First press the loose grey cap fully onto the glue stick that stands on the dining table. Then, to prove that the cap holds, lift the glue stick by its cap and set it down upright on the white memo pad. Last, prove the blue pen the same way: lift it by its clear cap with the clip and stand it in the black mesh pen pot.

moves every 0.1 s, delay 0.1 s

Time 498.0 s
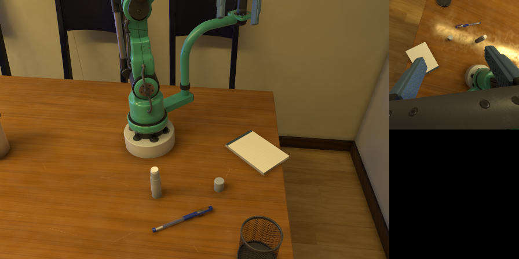C539 R528578434493582443410471469076

hold
R500504498500501500500
R499510496500502500500
R498521491501506499500
R497534486501510497500
R497544482502514496500
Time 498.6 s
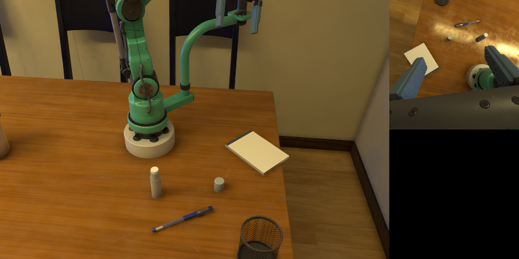C539 R527585431490582444408472474076

R497550480503517494475
R497553479503518493500
R496555478503519493500
R497554478502519493500
R497554479502519493500
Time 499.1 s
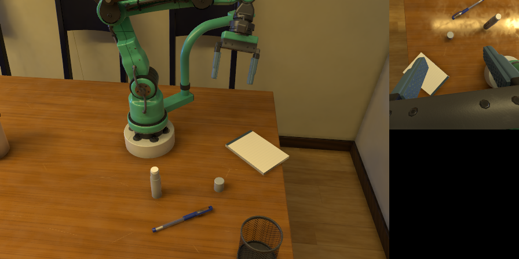C539 R525612421483586452402483503061

R497554479502518493500
R497554478502518493500
R497553478501518493500
R497554479501518493500
R496553480501517494500
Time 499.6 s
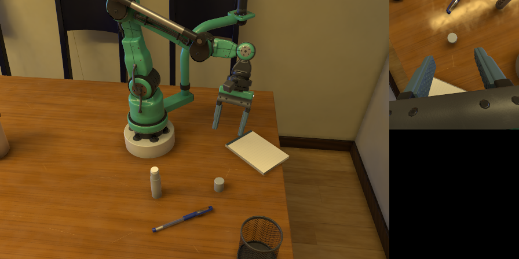C539 R524639409480590461406494534051

R496549482501515495500
R496538487500510496500
R497525492500506498500
R498513496
R499505498500501500500
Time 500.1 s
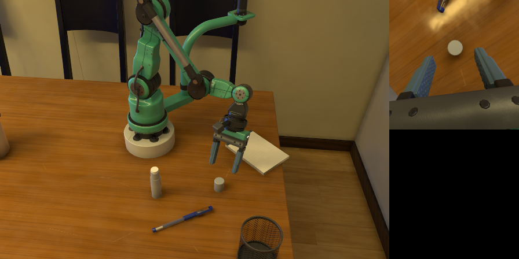C539 R522660402479591466415500552051

hold
hold
R500501500
R499506499
R498513497
R496523494
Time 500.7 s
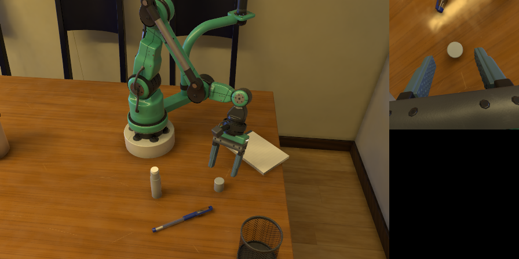C539 R521662401479591465415500552051

R494529492
R494526493
R496517496
R498508498
hold
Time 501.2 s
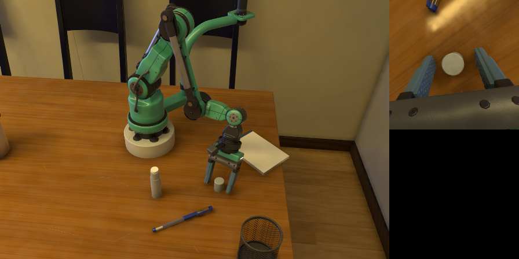C539 R519673399479591465415500552051

hold
R500500500500500500460
R500500500500500500460
R500500500500500500460
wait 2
R500500500500500500466
hold
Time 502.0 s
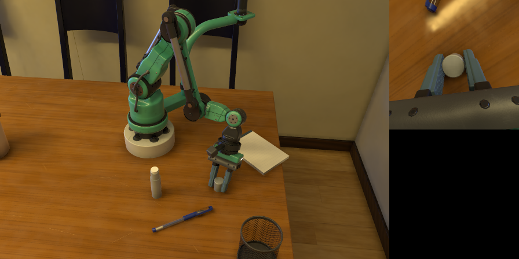C539 R519673399479591465415500552023

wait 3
R500494500
R499487500
R491476499502501499500
R481468499503501498500
R470468498504502498500
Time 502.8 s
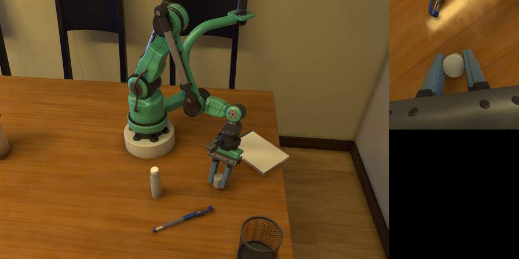C539 R518668398479592466415500553023

R461470497504502497500
R454475497505502497500
R451478497505502497500
R451481497504503497500
R455484497503502498500
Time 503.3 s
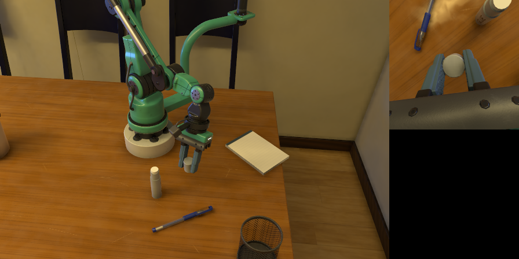C539 R495652397484596476417500556023

R466489498502501499500
R478493499
R489496500
R496499500
hold
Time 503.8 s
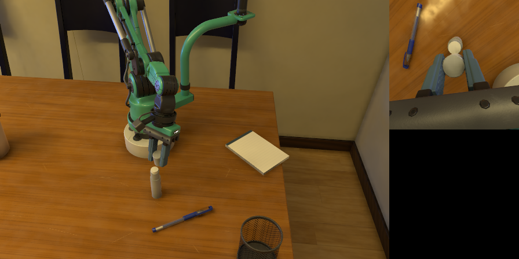C539 R483648396485597479418500557023

hold
R500500500
R499500498
R497501496
R497501495
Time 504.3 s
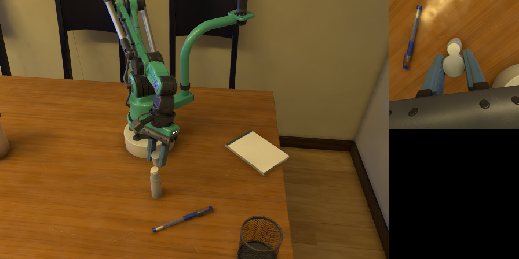C539 R482648396485597478418500557023

R497501495
R497501495
R496502495498500501500
R497503496497501502500
R498504498
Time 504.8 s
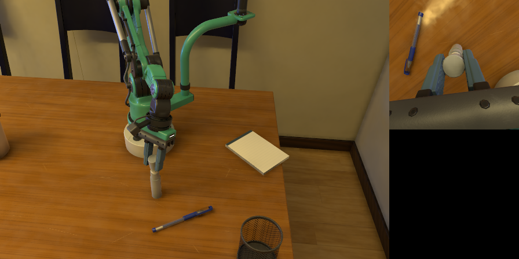C539 R480649393484596477418500557023

R499505499
R500504500
R500504500501500499500
R500503499503500498500
R499502498505500497500
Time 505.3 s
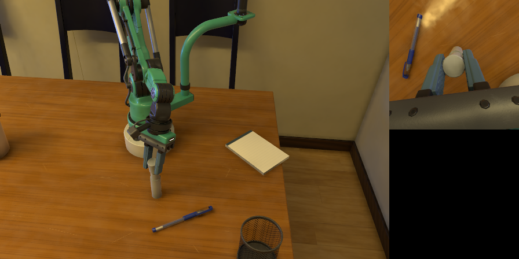C539 R480651393484596477418500558023

R499501499505499496500
R499501499505500496500
R500501500504500497500
R500502500503500498500
R501501501
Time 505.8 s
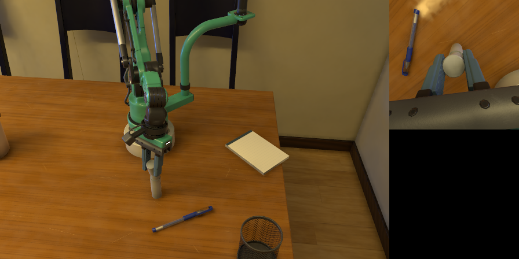C539 R480652393490598485418500558023

R501501501500500501500
R501500502499500502500
R501500502497500502500
R501500501496500502500
R501500500495500503500
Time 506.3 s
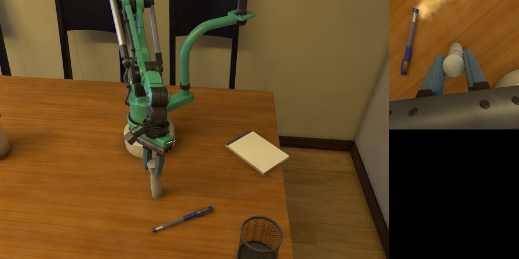C539 R480652393488598483418500558023

R500500501494500504500
R500501501494500504500
R500501500494500504500
R500500500494500504500
R500500500495500504500
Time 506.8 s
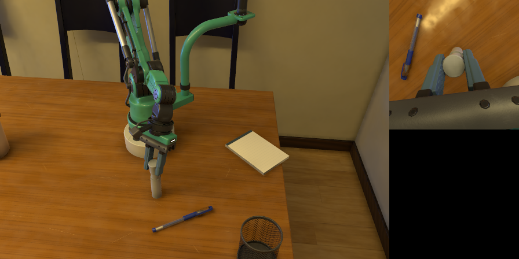C539 R480652393481594473418500558023

R500501500496500503500
R500502500497500502500
R500502500498500502500
R500502499
hold
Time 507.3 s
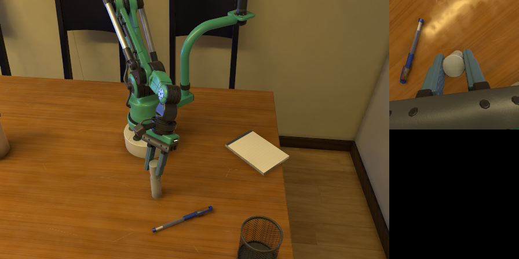C539 R480653393477592468418500558023

R500501500499500500500
hold
hold
hold
R500503500
R499506500
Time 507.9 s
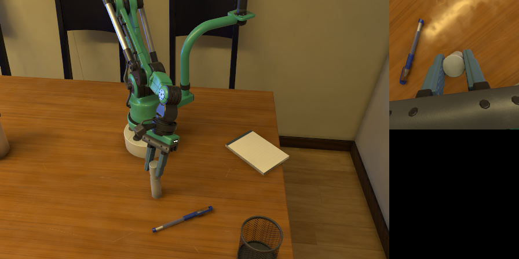C539 R480653393477591467418500558023

R499507500
R500507500
R500506500
R500505500
R500504500
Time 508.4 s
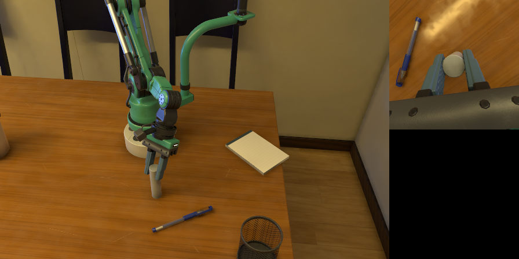C539 R480656393477591467418500558023

R500505500
hold
hold
R500501501
R500497501
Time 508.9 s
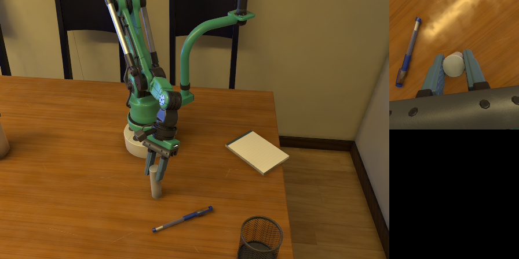C539 R480657393476591467418500558023

R500490500
R500483499
R500484500
R499489500
hold
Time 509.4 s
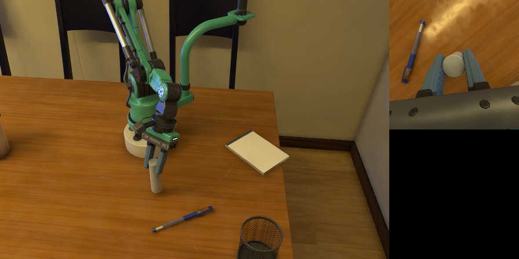C539 R480651393477591467418500558023

R500498500
hold
hold
R505500503
R512500507500498500500
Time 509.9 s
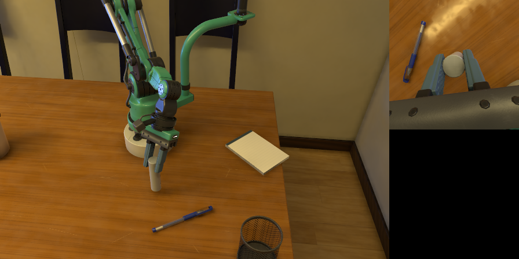C539 R480650393477591467418500558023

R524500513500494500500
R533500519500490500500
R540500522501485500500
R544500524501482500500
R546499525500480499500
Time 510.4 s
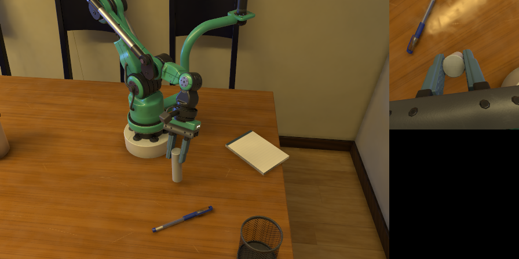C539 R496650402482591463410499543023

R547499526500480499500
R547500526501480500500
R547500527501480500500
R546500526500480499500
R546500526500480499500
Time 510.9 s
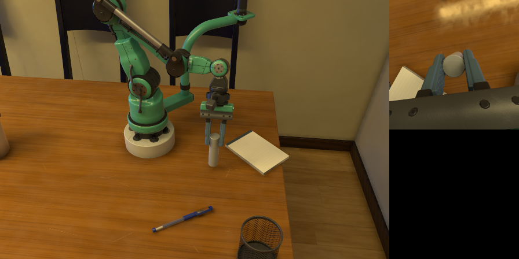C539 R519650415496591460400500509023

R546500526501480500500
R547500527501480500500
R545501526500481500500
R543502524500483499500
R531507517500489499500
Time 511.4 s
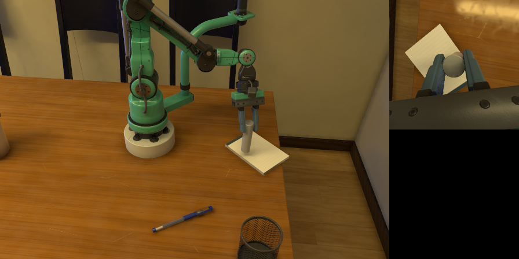C539 R542650428509591460403499475023

R520512511
R509512505500498500500
R503508501
hold
R499501500
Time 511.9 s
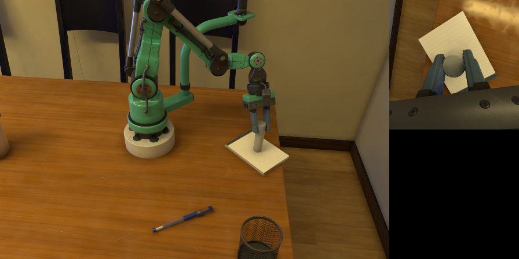C539 R550654432513591461405500468023

hold
hold
hold
R500500500501500500524
hold
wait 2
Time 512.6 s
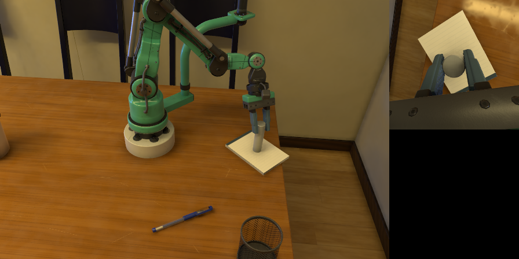C539 R550654432513592462405500468035

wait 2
R500499500
R500494501
R499486501499501500500
R498473501499504500500
R497464499499507501500
